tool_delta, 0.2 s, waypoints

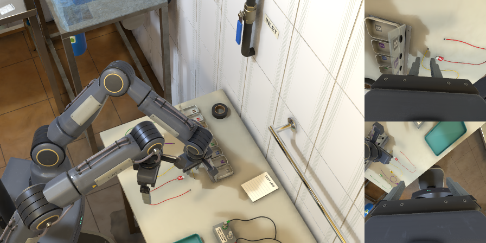R -101 1410 781, 0 100 0, -19 0 -98, 110. L 15 1680 983, -9 99 14, -84 0 -55, 26. Camera 1711, -1 82 57, 100 1 0

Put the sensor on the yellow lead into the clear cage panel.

R500500500500500500500 L500500503502499513500
